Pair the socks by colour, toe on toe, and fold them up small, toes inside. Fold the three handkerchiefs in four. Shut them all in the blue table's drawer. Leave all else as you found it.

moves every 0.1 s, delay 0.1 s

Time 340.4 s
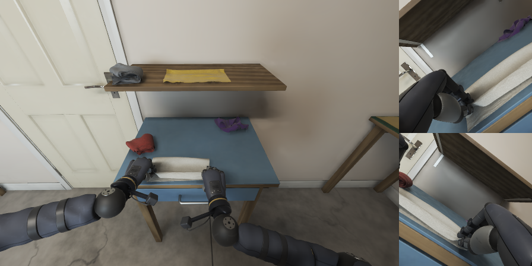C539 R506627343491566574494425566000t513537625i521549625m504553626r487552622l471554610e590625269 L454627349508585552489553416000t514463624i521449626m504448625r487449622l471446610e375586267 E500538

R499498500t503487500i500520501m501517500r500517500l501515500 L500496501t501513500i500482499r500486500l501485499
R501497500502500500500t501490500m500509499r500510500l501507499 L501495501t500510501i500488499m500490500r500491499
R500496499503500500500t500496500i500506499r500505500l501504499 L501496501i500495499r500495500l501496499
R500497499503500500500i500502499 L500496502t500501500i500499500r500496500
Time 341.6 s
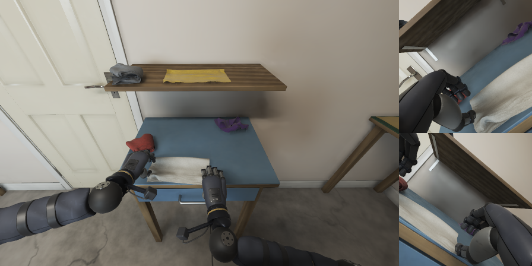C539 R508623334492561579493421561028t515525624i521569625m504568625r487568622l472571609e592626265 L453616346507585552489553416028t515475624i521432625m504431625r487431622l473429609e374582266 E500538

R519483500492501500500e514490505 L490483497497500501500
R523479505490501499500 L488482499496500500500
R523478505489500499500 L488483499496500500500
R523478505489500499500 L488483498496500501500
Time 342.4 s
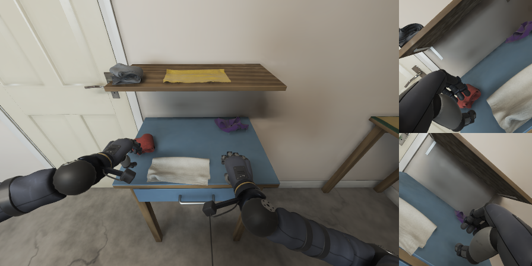C539 R526607337494581559492441580028t515525624i521569625m504568625r487568622l472571609e605613273 L443602344506590543488543410028t515475624i521432625m504431625r487431622l472429609e368569259 E500538

R504496501e504493505
Re501497503
hold
L500500500
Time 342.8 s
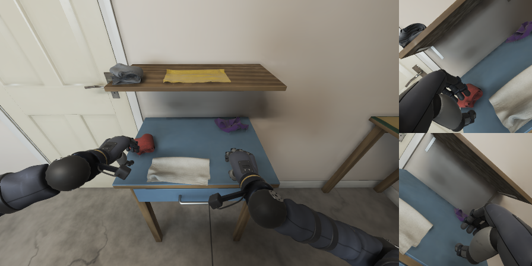C539 R527606338495582557492443582028t515525624i521569625m504568625r487568622l472571609e606612274 L443601344506591542488542410028t515475624i521432625m504431625r487431622l472429609e368568259 E500538

hold
R504501507
R509503520
R514504530
R515504533
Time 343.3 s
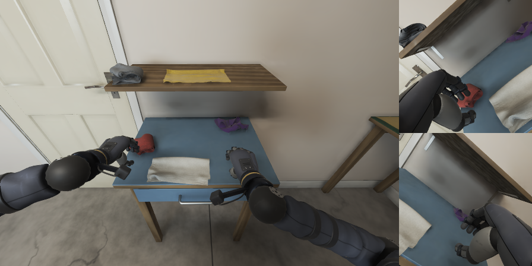C539 R530607343495582557492443582028t515525624i521569625m504568625r487568622l472571609e608609274 L442601344506591542488542410028t515475624i521432625m504431625r487431622l472429609e368568259 E500538

R515504533
R514504532e507490504
R515504532
R515504532
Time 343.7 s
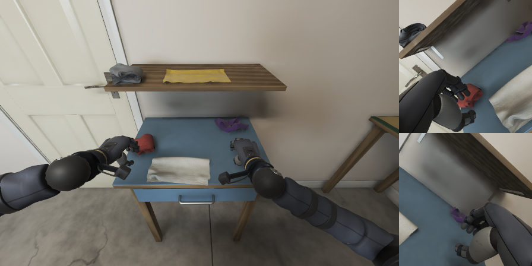C539 R537609359495582557492443582028t515525624i521569625m504568625r487568622l472571609e611605275 L442601344506591542488542410028t515475624i521432625m504431625r487431622l472429609e368568259 E500538

R514504532
R514504532
R514504532
R515504532e499493508
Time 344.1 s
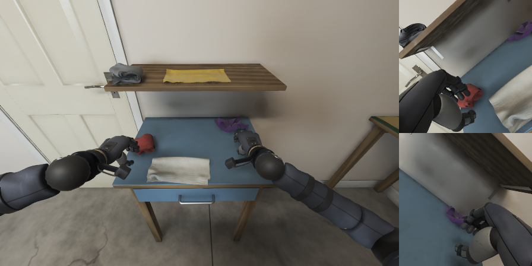C539 R543611372495582557492443582028t515525624i521569625m504568625r487568622l472571609e611603278 L442601344506591542488542410028t515475624i521432625m504431625r487431622l472429609e368568259 E500538

R515504532e499492509
R515504532
R514504532
R514504532
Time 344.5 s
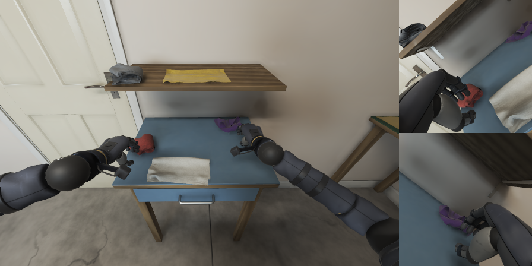C539 R549613386495582557492443582028t515525624i521569625m504568625r487568622l472571609e609600282 L442601344506591542488542410028t515475624i521432625m504431625r487431622l472429609e368568259 E500538

R514504531
R514504531
R512503524
R506501512
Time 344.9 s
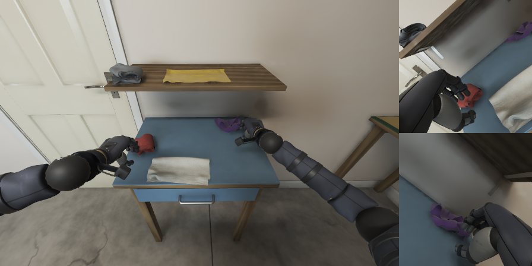C539 R555614400495582557492443582028t515525624i521569625m504568625r487568622l472571609e606598288 L442601344506591542488542410028t515475624i521432625m504431625r487431622l472429609e368568259 E500538

hold
hold
hold
R505502510497500500500t500491500i500509500m500509500r500509500l500509500
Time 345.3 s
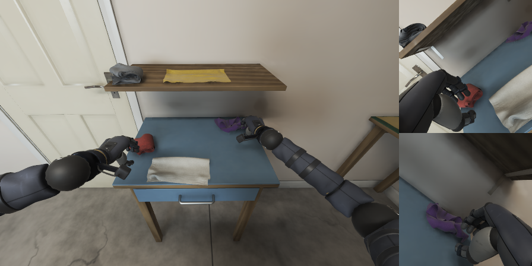C539 R556614402495582557492443582028t515525624i521569625m504568625r487568622l472571609e606598288 L442601344506591542488542410028t515475624i521432625m504431625r487431622l472429609e368568259 E500538

R510504521494500500500t500490500i500510500m500510500r500510500
R512503526493501499500l500508500
R511504526492501499500
R512503526492501499500e487477521
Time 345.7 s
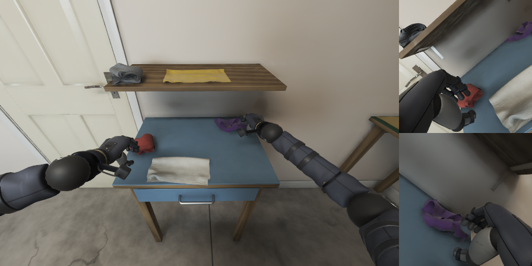C539 R560617411496588548492452587047t515516624i521578625m504578625r487578622l472580609e601591296 L442601344506591542488542410028t515475624i521432625m504431625r487431622l472429609e368568259 E500538

R513503525493501499500
R513502525493501500500
R511504524493501500500
R507506517494500499500
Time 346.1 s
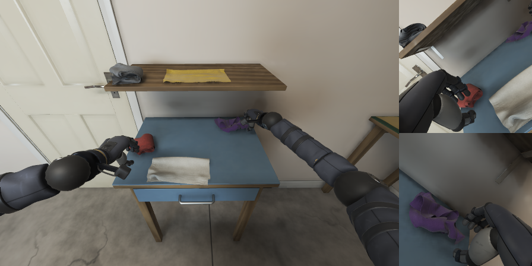C539 R565618421497592539493461592048t515515624i521578625m504578625r487578622l472581609e592582305 L442601344506591542488542410028t515475624i521432625m504431625r487431622l472429609e368568259 E500538

R504511509495500499500
R503512506495500499500
R503513506495500500500
R502512506495501500500
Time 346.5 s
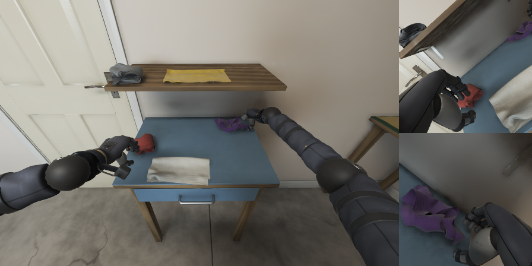C539 R567623425498595531492469595048t515515624i521578625m504578625r487578622l472581609e583580309 L442601344506591542488542410028t515475624i521432625m504431625r487431622l472429609e368568259 E500538

R501512505495501499500
R500507502497500499500
hold
R501500500
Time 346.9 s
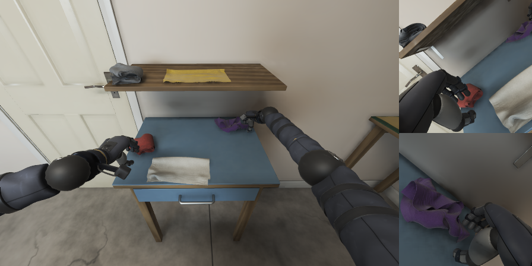C539 R567627426498597526492474596048t515515624i521578625m504578625r487578622l472581609e577578312 L443601344506591542488542410028t515475624i521432625m504431625r487431622l472429609e368568259 E500538

hold
hold
hold
hold
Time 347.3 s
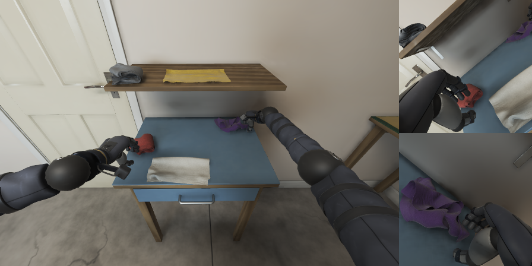C539 R567627427498597526492474596048t515515624i521578625m504578625r487578622l472581609e576577312 L443601344506591542488542410028t515475624i521432625m504431625r487431622l472429609e368568259 E500538

R501502504
R500503505e465485511
R498502503e475486507
hold
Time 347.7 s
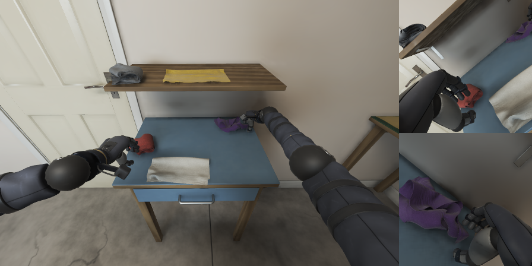C539 R567628428498597526492474596048t515515624i521578625m504578625r487578622l472581609e566573314 L442601344506591542488542410028t515475624i521432625m504431625r487431622l472429609e368568259 E500538

hold
hold
hold
hold
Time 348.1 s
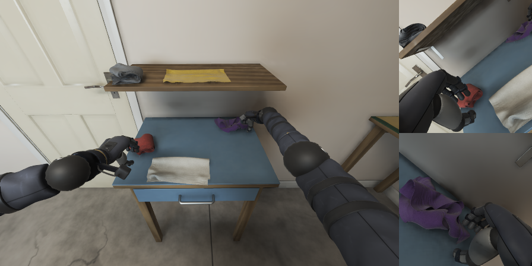C539 R567628428498597526492474596048t515515624i521578625m504578625r487578622l472581609e566573315 L442601344506591542488542410028t515475624i521432625m504431625r487431622l472429609e367568259 E500538

hold
hold
R500501500t500506500i500495500m500496500r500495500l500495500
R500501500e497498500
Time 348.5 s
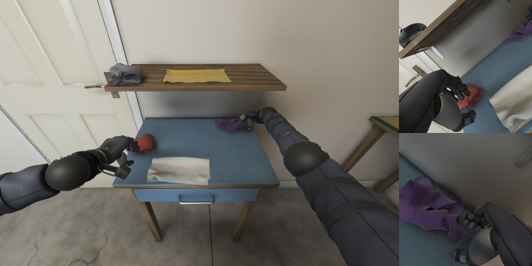C539 R567628428498597526492474596048t515515624i521578625m504578625r487578622l472580609e566573315 L442601344506591542488542410028t515475624i521432625m504431625r487431622l472429609e368568259 E500538

R500500500501500500500t500506500i500495500m500496500r500495500l500495500
R500500501t500504500i500495500m500496500r500494500l500495500e505503499
Rt500504500i500496500m500496500r500494500l500495500e506506498
Rt500504500i500496500m500496500r500494500l500495500
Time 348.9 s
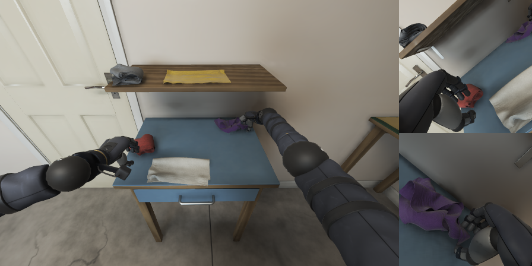C538 R567628428499596527492473596035t515522624i521571625m504572625r487571622l472573609e567574314 L442601344506591542488542410028t515475624i521432625m504431625r487431622l472429609e368569259 E500538

Rt500504500i500496500m500496500r500494500l500495500
R500500500t500504500i500496500m500496500r500494500l500495500
R500501499t500504500i500496500m500496500r500494500l500495500
R500501500t500504500i500495500m500496500r500494500l500495500
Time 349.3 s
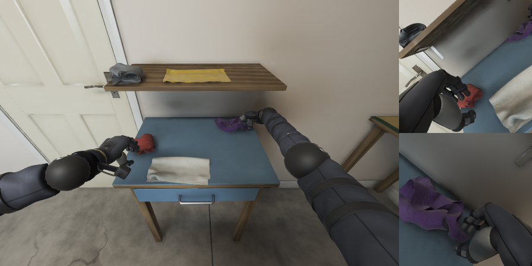C539 R567628428498596527492473596025t515527624i521567625m504567625r487563622l472567609e567574314 L443601344506591542488542410028t515475624i521432625m504431625r487431622l472429609e368568259 E500538

R500501500501500500500t500505500i500495500m500496500r500494500l501495500
R500500501i500495500m500496500r500494500l501495500
Rt500505500i500495500m500496500r500494500l500495500
R500501500t500505500i500495500m500496500r500494500l500495500
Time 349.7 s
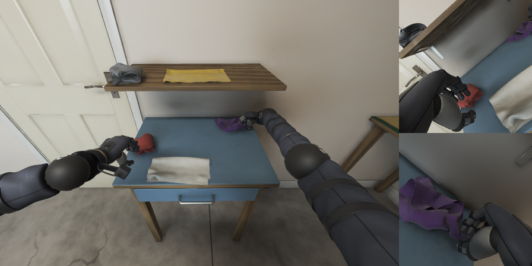C539 R567628428498596528492472596014t515532624i521561625m504562625r487556622l473561609e567574314 L442601344506591542488542410028t515475624i521432625m504431625r487431622l472429609e368568259 E500538

R500501500501500500500t500505500i500495500m500496500r500494499l500495500
R500501500t500505500i500495500m500496500r500494499l500495500e498500501
R500501500t500505500i500494500m500496500l500495500e497498501
Rt500506499i500494499m500496500l500495500e497499501
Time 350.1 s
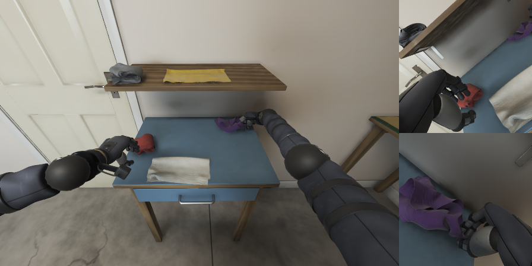C539 R567629429498596529492471596004t516537625i521555626m504557625r487548621l472553609e566574314 L442601344506591542488542410028t515475624i521432625m504431625r487431622l472429609e368568259 E500538

R500501500t499507499i500493498m500495500l500495500
Rt500503499i500492498m500495500
Ri500498499m500494499
Rm500493499
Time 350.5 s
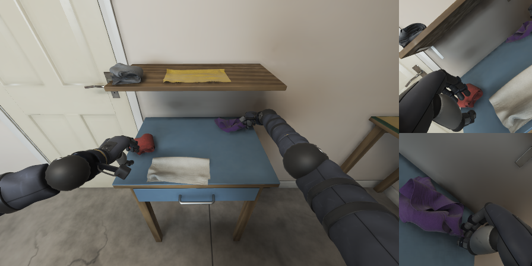C539 R567629429498596529492471595003t515536626i522553626m504555626r487547621l472549609e566574314 L442601344506591542488542410028t515475624i521432625m504431625r487431622l472429609e368568259 E500538

Rm500493499
Rt500506498i500497499m501498499
Rt500511497i499494498m501498498
Rt501516495i499492497m501497497
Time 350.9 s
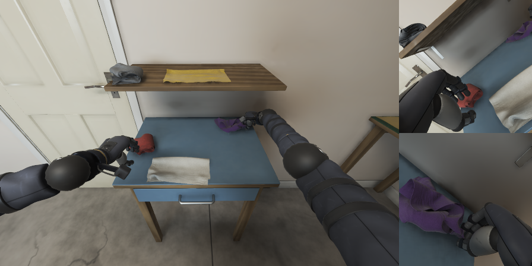C539 R567629429498596529492471595003t515535625i521553626m504553626r487547621l472549609e566574314 L443601344506591542488542410028t515475624i521432625m504431625r487431622l472429609e368568259 E500538

Rt501517494i499491497m500495497
R501498501501500500500t501516495
R503489502503501500500e526506496
R501490496502500500500i499492497m501495498e547510488
R497497487500499501500
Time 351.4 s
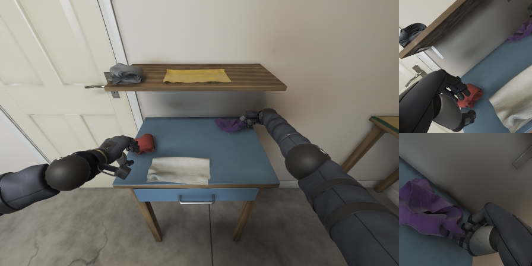C539 R568626429499595531493469595001t515537625i521553626m503553626r487547621l472549609e577577312 L443601344506591542488542410028t515475624i521432625m504431625r487431622l472429609e368569258 E500538

R497494487501500501500
R498488491502500501500
R498488491502500501500
R497487484503500501500
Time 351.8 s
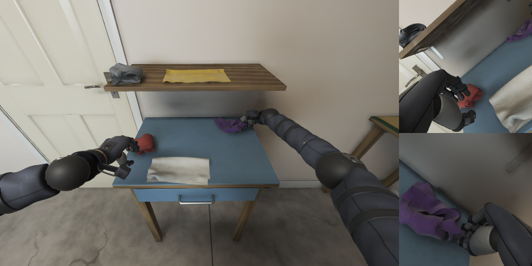C539 R567622424498594533493467594001t515537625i521553626m504554626r487547621l472548609e589577308 L443601344506591542488542410028t515475624i521432625m504431625r487431622l472429609e368568259 E500538

R496485475504500501500
R495483470504499500500
R493481470504499500500
R493482471503500501500
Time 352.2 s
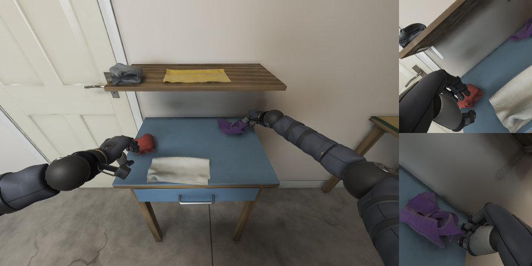C539 R565615412498592539492461592001t515537625i521553626m504554626r487547621l472549609e604578299 L442601344506591542488542410028t515475624i521432625m504431625r487431622l472429609e367568259 E500538

R493482472503500501500
R493481471
R493478470499499500500
R493477471
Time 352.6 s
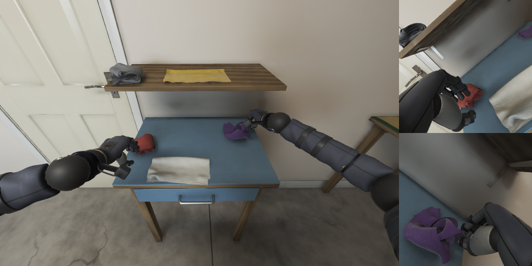C539 R562608401497591542493458590001t515538625i521553626m504554626r487547621l472548609e613578292 L442601344506591542488542410028t515475624i521432625m504431625r487431622l472429609e368568259 E500538

R493477471498498500500
R493477471
R493476471498499500500
R493477471498499500500
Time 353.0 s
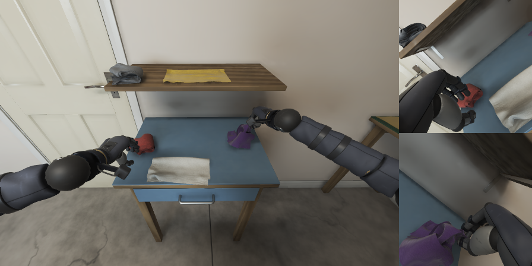C539 R559598388497592540491460591001t515537625i521553626m504554626r487547621l472548609e619574287 L442601344506591542488542410028t515475624i521432625m504431625r487431622l472429609e368568259 E500538

R493477471498499500500
R493477471498499500500
R493476471498499500500
R492475474497499500500e505485497
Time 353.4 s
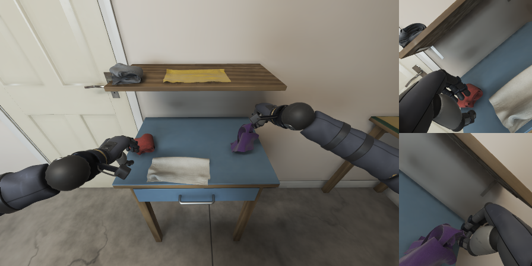C539 R556588376497593538490462592001t515537625i521553626m504554626r487547621l472548609e622570284 L442601344506591542488542410028t515475624i521432625m504431625r487431622l472429609e368568259 E500538

R492472478497498500500
R491471481496498499500
R491471481496499499500
R491471481496499500500
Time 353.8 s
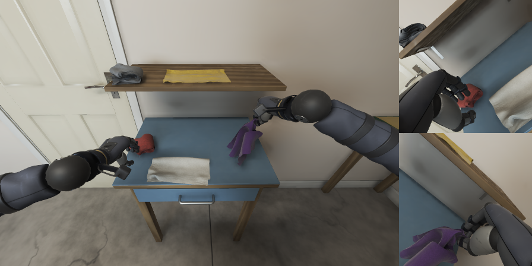C539 R553576366496594533488466593001t515537625i521553626m504554626r487547621l472548609e622564285 L442601344506591542488542410028t515475624i521432625m504431625r487431622l472429609e368568259 E500538

R491471481496499500500
R491471481496499500500
R491472481496499499500
R492474485497499499500
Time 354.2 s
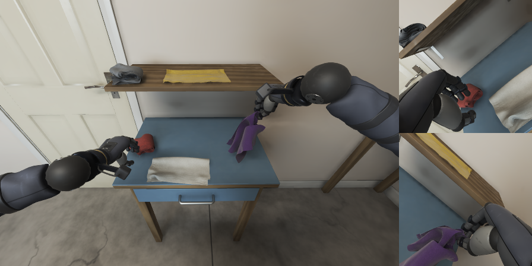C539 R549562356497596527486472595001t515537625i521553626m504554626r487547621l472548609e620557288 L442601344506591542488542410028t515475624i521432625m504431625r487431622l472429609e368568259 E500538

R493476490497499500500e493484507
R495476493497500500500e493481506
R495477494497500499500e493479505
R494477493497500499500
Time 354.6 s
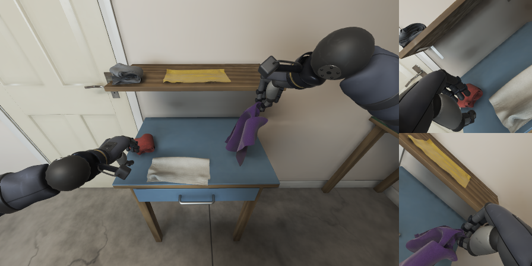C539 R546551352497597523485477596001t515537625i521553626m504554626r487547621l472548609e617549291 L442601344506591542488542410028t515475624i521432625m504431625r487431622l472429609e368568259 E500538

R494478493497500500500
R496485496498500500500
hold
hold
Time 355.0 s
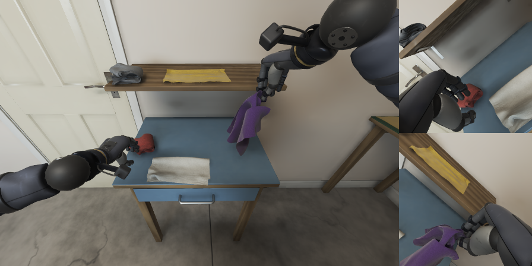C539 R544545350498598520485479597001t515537625i521553626m504554626r487547621l472548609e615545293 L443601344506591542488542410028t515475624i521432625m504431625r487431622l472429609e368568259 E500538

hold
hold
hold
hold
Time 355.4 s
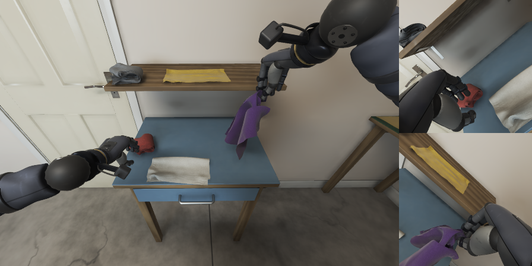C539 R544545350498598520485479597001t515537625i521553626m504554626r487547621l472548609e614545293 L442601344506591542488542410028t515475624i521432625m504431625r487431622l472429609e368568259 E500538

hold
hold
R500500500
hold
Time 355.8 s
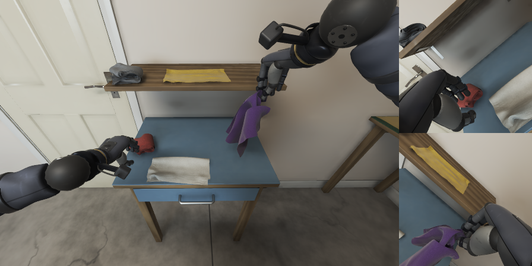C539 R544545350498598520485479597001t515537625i521553626m504554626r487547621l472548609e614545293 L442601344506591542488542410028t515475624i521432625m504431625r487431622l472429609e368568259 E500538

hold
hold
R500500500
hold
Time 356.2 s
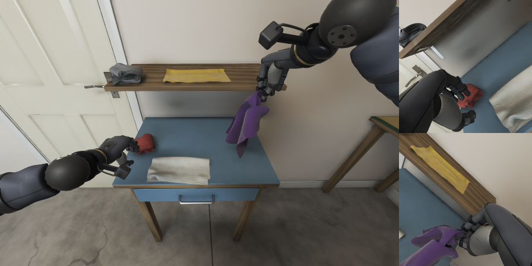C539 R544545350498598520485479597001t515537625i521553626m504554626r487547621l472548609e614545293 L442601344506591542488542410028t515475624i521432625m504431625r487431622l472429609e368568259 E500538

hold
hold
hold
hold
